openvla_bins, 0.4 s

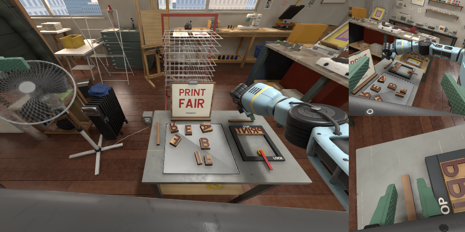R 457 0 692, 63 55 55, 1 70 -71, 31. L -277 -58 179, 95 -17 26, 30 68 -67, 110. Base. Camera 542, 0 -71 -71

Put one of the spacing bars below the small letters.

128 141 143 128 130 130 72 128 128 128 128 128 128 255 128 128 128
